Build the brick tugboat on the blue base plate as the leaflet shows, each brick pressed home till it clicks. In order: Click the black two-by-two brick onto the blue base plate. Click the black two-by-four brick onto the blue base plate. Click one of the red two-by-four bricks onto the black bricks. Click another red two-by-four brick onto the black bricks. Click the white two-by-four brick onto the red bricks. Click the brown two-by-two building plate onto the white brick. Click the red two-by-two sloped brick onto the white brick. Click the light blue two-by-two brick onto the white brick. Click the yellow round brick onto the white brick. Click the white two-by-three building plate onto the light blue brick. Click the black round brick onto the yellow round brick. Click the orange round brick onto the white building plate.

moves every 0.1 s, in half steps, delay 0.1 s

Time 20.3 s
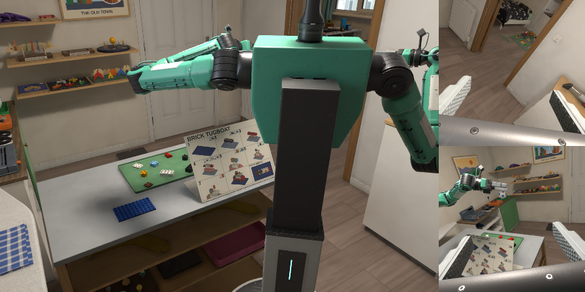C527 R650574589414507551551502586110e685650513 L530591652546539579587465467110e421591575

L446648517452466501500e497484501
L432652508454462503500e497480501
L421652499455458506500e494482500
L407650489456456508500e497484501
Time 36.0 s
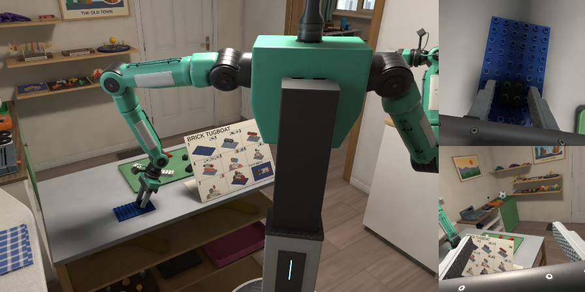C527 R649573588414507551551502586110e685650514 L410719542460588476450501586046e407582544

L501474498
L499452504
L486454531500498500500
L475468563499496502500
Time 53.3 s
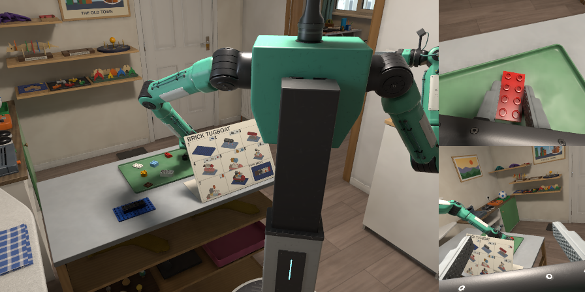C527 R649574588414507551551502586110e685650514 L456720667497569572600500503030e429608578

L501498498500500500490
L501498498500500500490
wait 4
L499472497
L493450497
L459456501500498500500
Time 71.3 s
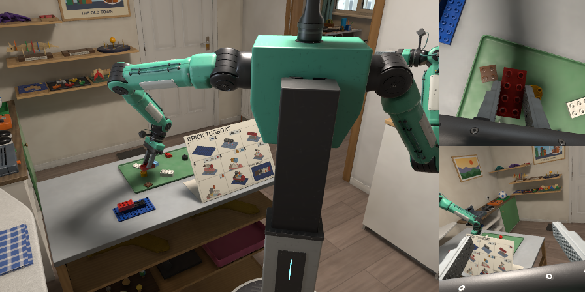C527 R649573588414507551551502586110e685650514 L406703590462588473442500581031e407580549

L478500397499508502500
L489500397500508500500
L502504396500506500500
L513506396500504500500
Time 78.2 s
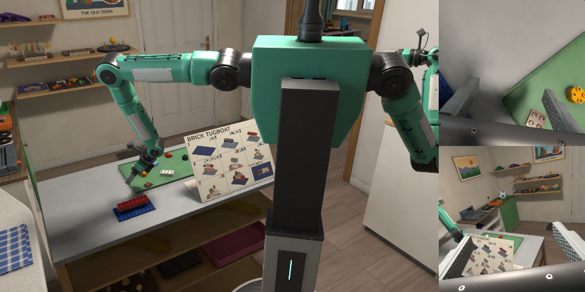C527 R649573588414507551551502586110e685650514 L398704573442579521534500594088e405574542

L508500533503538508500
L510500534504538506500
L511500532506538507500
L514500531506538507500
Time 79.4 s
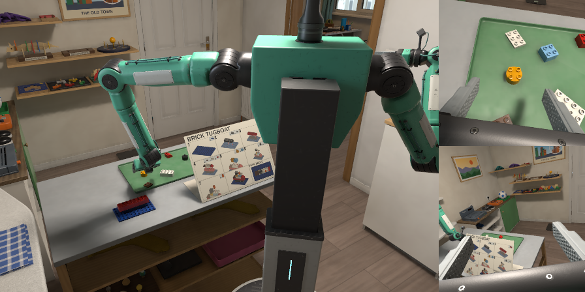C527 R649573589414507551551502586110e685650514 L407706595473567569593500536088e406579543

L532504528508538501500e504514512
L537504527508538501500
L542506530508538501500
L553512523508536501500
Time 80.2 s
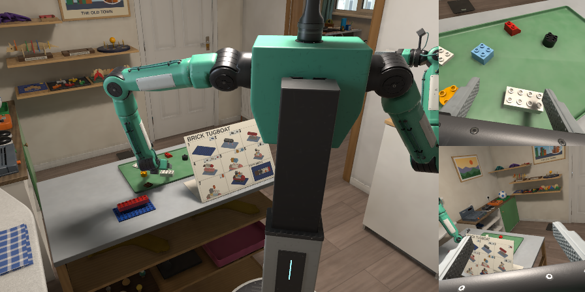C527 R649573589414507551551502586110e685650514 L427711605510559580599500487088e408588548

hold
hold
hold
hold
L504512506
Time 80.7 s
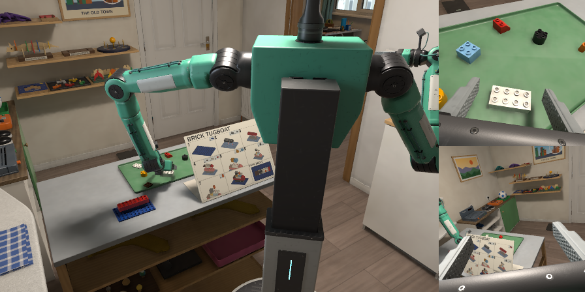C527 R649573588414507551551502586110e685650514 L430712605511559580599500486088e409589548

L506528511
L505534509
L503528503
L501516498
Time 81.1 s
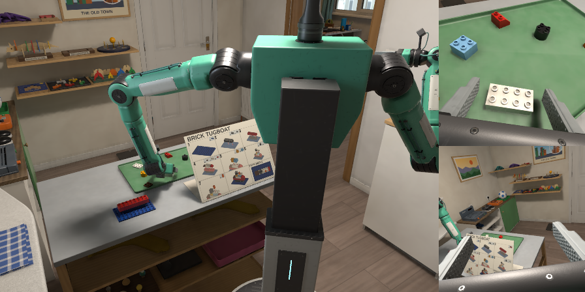C527 R649574589414507551551502586110e685650514 L431719608511559580599500486088e411595550

hold
hold
L501498498500500500460
L501498498500500500460
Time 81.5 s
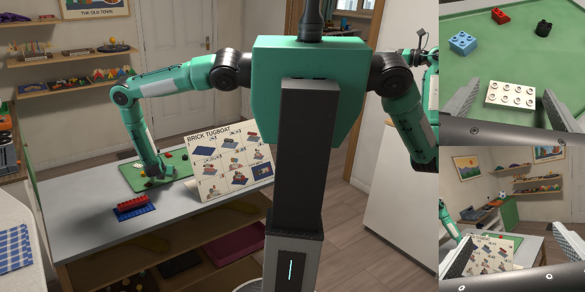C527 R649573588414507551551501586110e685650514 L431719607511559580599500486088e411596550

L503498499500500500460
L501498498500500500460
L501498498500500500490
L501498498500500500490
L501498498500500500490
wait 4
L501474498
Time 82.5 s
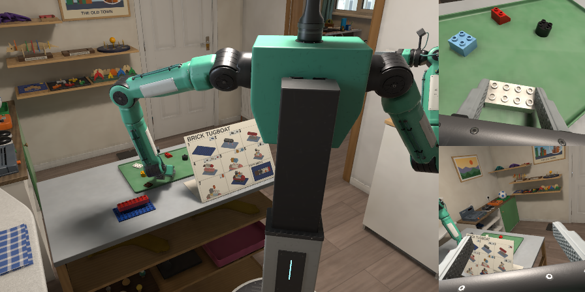C527 R649574588414507551551502586110e685650514 L431719607511559580599500486062e411596550

L498450493
L488444465500494500500
L476452435503486499500
L465462413503480499500
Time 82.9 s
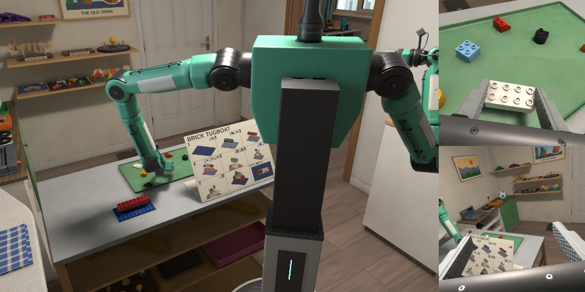C527 R649574589414507551551502586110e685650514 L429710603508559580599500490062e407586546

L462470405500474500500
L459476402500468500500
L460480400500466500500
L459484398500468500500
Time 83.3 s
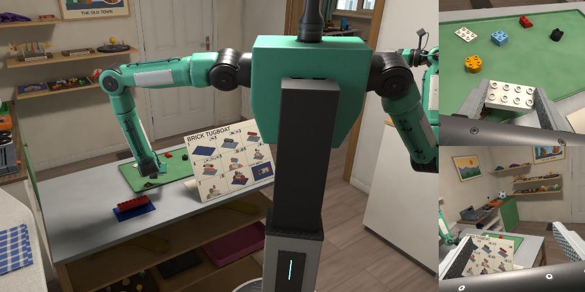C527 R649573588414507551551502586110e685650514 L421704582492559580599500510062e406581542

L459486398502468501500
L459490398502466501500
L459494398500466500500
L461498398500468500500
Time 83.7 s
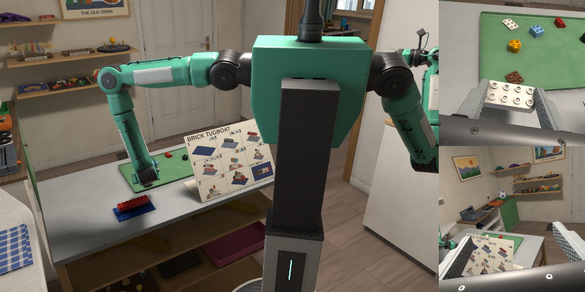C527 R649573588414507551551502586110e685650514 L411702560472558576594499535062e406582541

L463504402499472502500e504530500
L473510423499482502500e506532502
L481514450500490500500e506532500
L491512473
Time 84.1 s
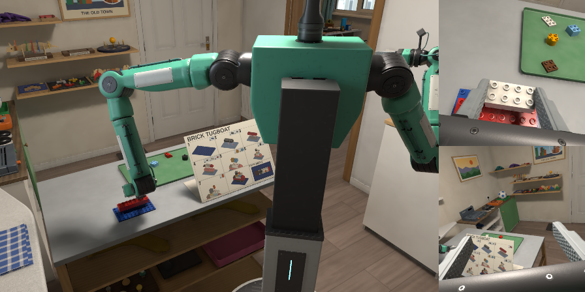C527 R649573588414507551551501586110e685650514 L404703542460559570587500550062e407589540

L497504490
hold
hold
hold
L503504499500498500500
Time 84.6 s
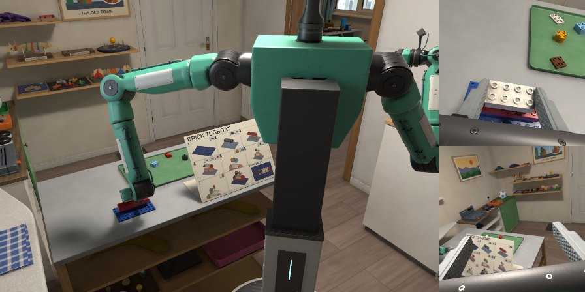C527 R649574589414507551551502586110e685650514 L403704540459559570586500551062e407590540

L503510499
L503512499
L501510498
L501506498
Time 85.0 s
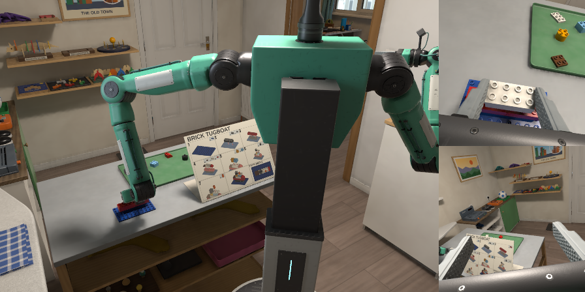C527 R649574588414507551551502586110e685650514 L404706540458559569586500552062e408592541

L501504498
L501504496
L501504496
L501502498
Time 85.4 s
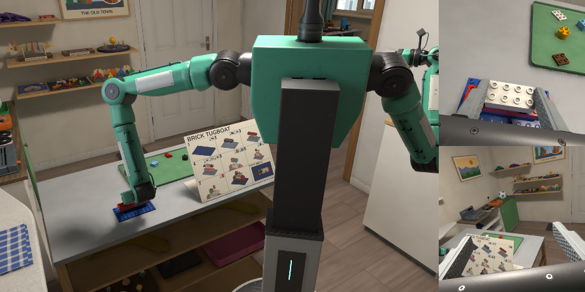C527 R649574588414507551551502586110e685650514 L404708540458559569586500552062e408593541

hold
hold
L501510498498500499500
L500518500496500499500
L500524500494500498500
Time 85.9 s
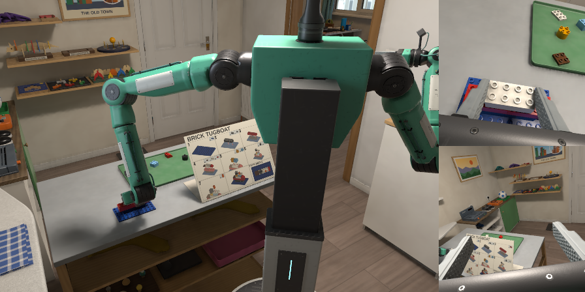C527 R650574588414507551551502586110e685650514 L404708540458558569586500552062e408594541

L500528500493500495500
hold
hold
hold
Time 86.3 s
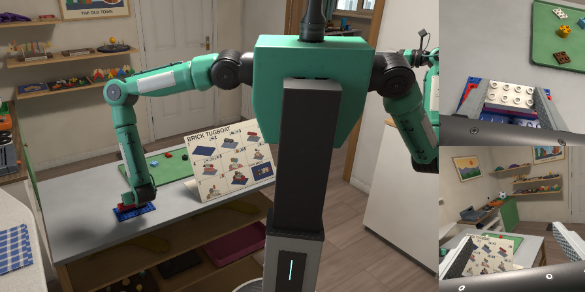C527 R651574588414507551551502586110e684650514 L404709540458559569586501552062e408594541

L501512498497500497500
L501502498500500500515
L501500498
hold
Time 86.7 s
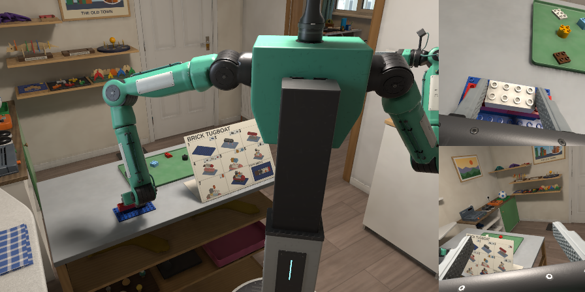C527 R649574589414507551551502586110e685650514 L404709540458558569586501552077e408595541

L501496498
hold
hold
hold
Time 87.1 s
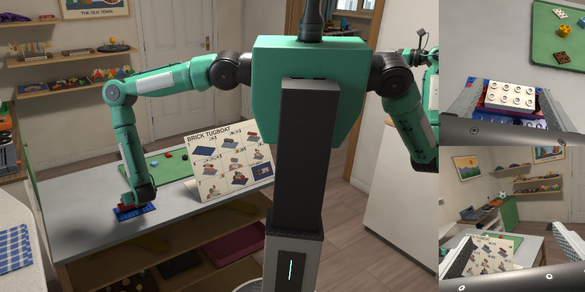C527 R649573588414507551551502586110e685650514 L404709540458559569586501552077e408594541

hold
L501476498
L501454503
L504454527495494496500
L508468555488486491479
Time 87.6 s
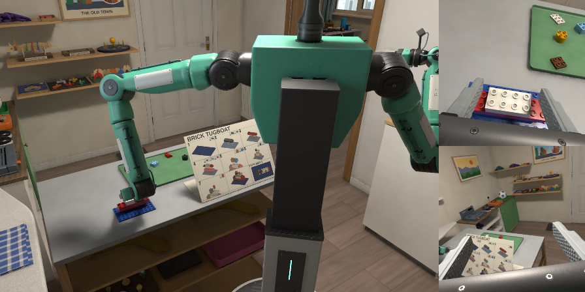C527 R649573588414507551551501586110e685650514 L404702543457560567585501553077e406585540

L509488570485480488500
L510504573482478484500
L511512571481476484500
L511516569481476482500
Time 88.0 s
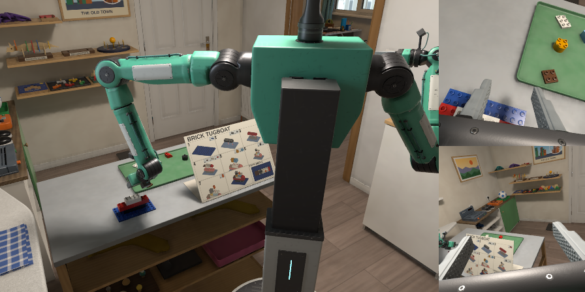C527 R649573589414507551551502586110e685650514 L406702558454573551575501566056e405573540

L513520570484476481500
L513524572484476481500
L514530572484476481500
L513534570486476482500
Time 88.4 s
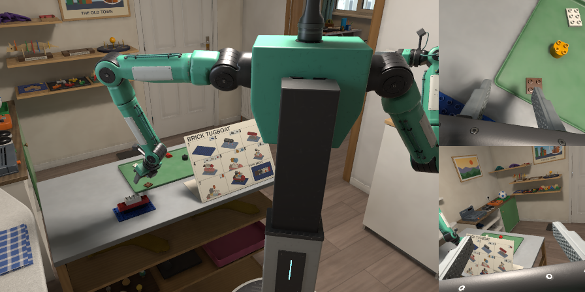C527 R649573588414507551551502586110e685650514 L408708574457584533561500579056e405573542

L511534558493484486500
L508530540497492492500
L504518517
L501504503500498500500
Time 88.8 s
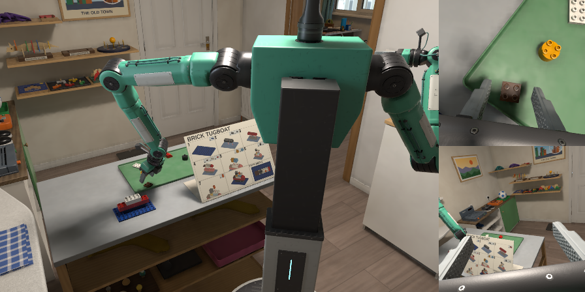C527 R649573589414507551551502586110e685650514 L410714584461588526555500584056e406579545

hold
hold
L498514499
L496532500
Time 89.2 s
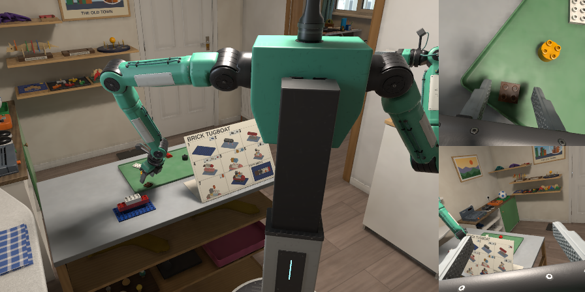C527 R649573588414507551551502586110e685650514 L410715584460588526554500584056e407581545

L498538499
L499532497
L499516497
hold
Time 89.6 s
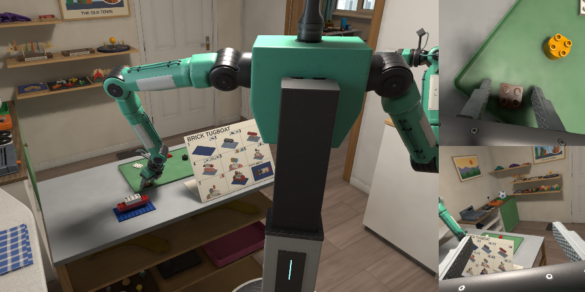C527 R649573589414507551551502586110e685650514 L409722584460588526554500584056e408586547

hold
L503502499500500500460
L503502499500500500460
L501502498501500498460
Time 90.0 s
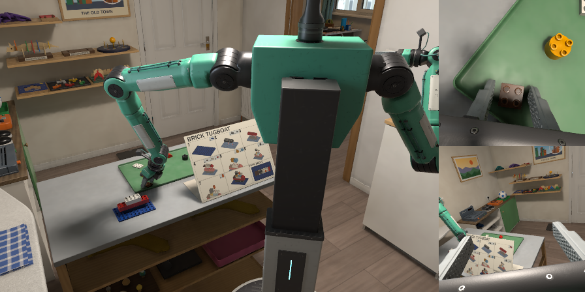C527 R650574588414507551551502586110e685650514 L410722584460588526554500584031e408586547

L499502497501500498490
L498502499500500500490
L498502499500500500490
hold
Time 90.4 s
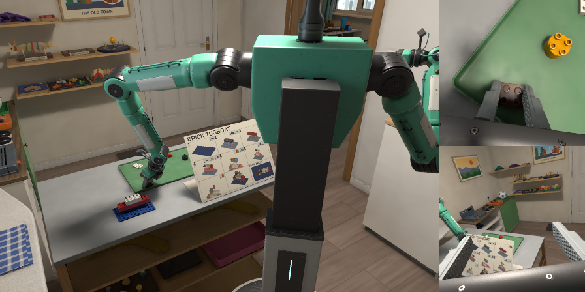C527 R650574588414507551551502586110e685650514 L410722584460588526554500584031e408586547

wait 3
L499478497
L498454493
L489444472500490500500
L483448446500478500500
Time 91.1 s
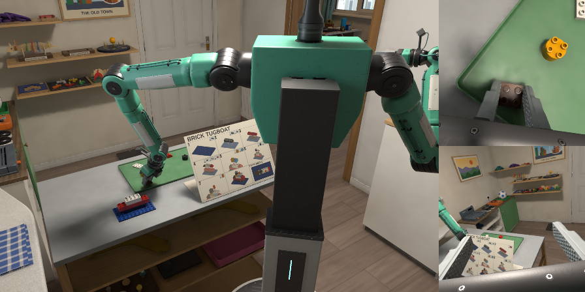C527 R649573589414507551551502586110e685650514 L409716583460588525554500584031e406579545

L480458436500470500500
L481470439500466500500
L480476441500462500500
L480480441500462500500
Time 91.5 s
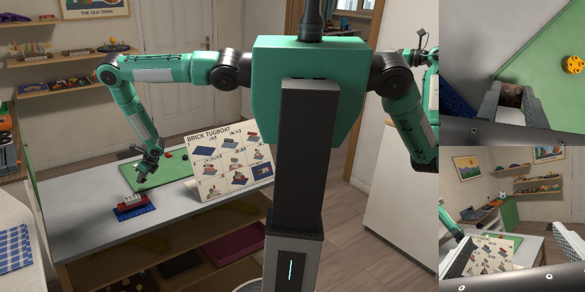C527 R649573588414507551551501586110e685650514 L405708571455588516533500595031e405571541

L482482443500464500500
L483484444500464500500
L483484444500464500500
L483486444500464500500
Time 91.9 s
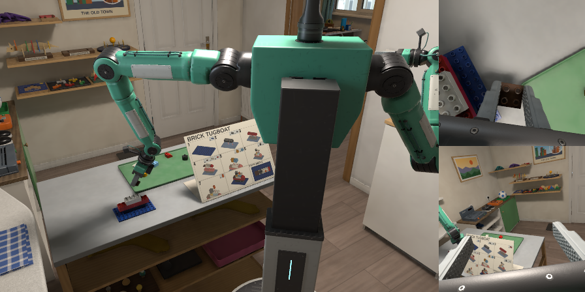C527 R649573588414507551551502586110e685650514 L400704559453588503505500600031e405566539

L483486444500462500500e498482484
L486488443500462500500
L486490443501464498500
L483492440498464499500
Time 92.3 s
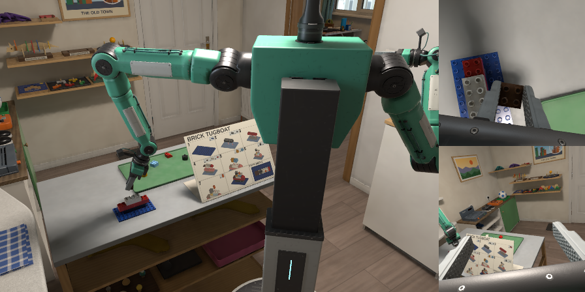C527 R649573588414507551551502586110e685650514 L397702547454588490477499597031e405563536

L482496441498464499500
L484500442500466500500
L486506447500474500500
L489512457500484500500
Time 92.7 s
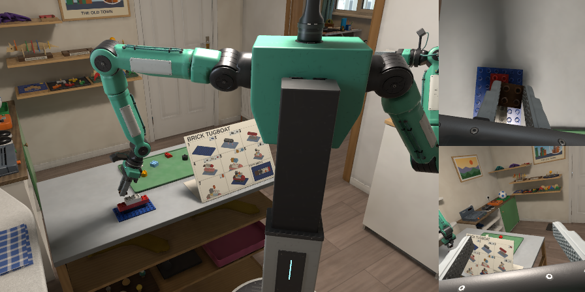C527 R649573589414507551551502586110e685650514 L393701535458588478453500588031e405561536

L495510474500492500500
hold
hold
hold
